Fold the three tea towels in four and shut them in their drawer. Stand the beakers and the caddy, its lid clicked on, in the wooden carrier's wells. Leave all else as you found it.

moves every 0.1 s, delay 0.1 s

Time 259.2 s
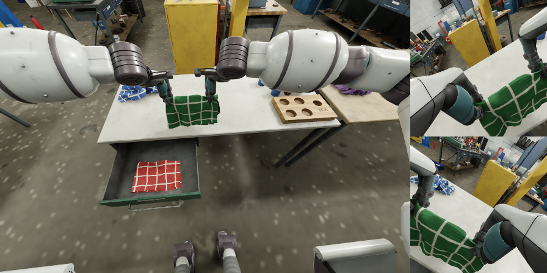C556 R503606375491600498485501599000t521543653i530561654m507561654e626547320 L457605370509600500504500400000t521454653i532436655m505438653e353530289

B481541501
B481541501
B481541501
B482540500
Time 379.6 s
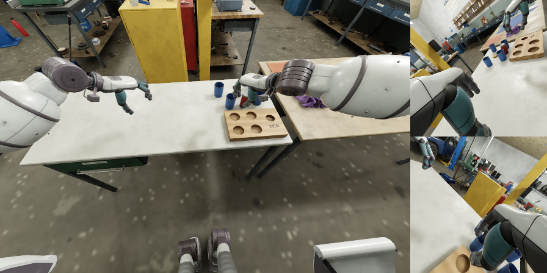C556 R540610375489598518451479584041t521527653i530588654m506589654e657543284 L424611370509599511437514424085t521495653i530390655m506390654e341580252

B505457500
B505457500
B505458500
B504458500
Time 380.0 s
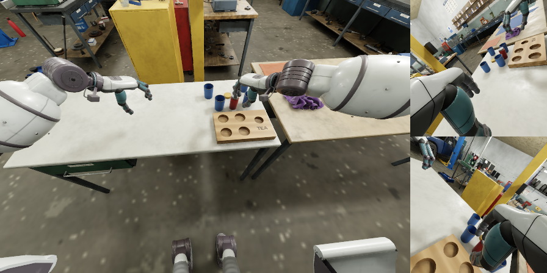C556 R540610375489598518451479584041t521527653i530588654m506589654e657543284 L424611370509599511437514424085t521495653i530390655m506390654e341580252

B504458500
B504459500
B504460499
B504461499
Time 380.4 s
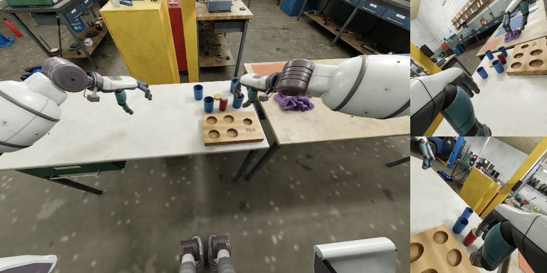C556 R540610375489598518451479584041t521527653i530588654m506589654e657543284 L424611370509599511437514424085t521495653i530390655m506390654e341580252

B504462500
B504464501
B504466500
B504468500
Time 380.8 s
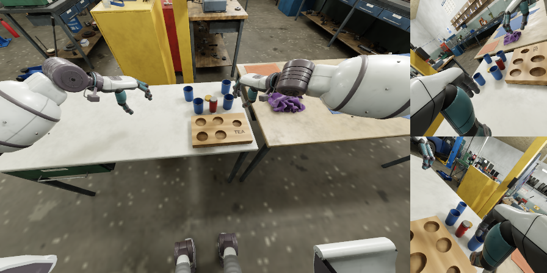C556 R540610375489598518451479584041t521527653i530588654m506589654e657543284 L424611370508599511437514424085t521495653i530390655m506390654e341580252

B504470500
B503472500
B503474500
B502476500
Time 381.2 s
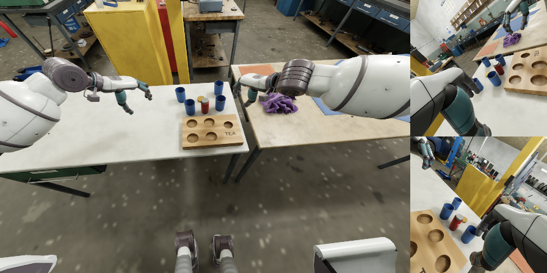C556 R540610375489598518451479584041t521527653i530588654m506589654e657543284 L424611370508599511437514424085t521495653i530390655m506390654e341580252

B502479500
B502482500
B502484500
B502487500
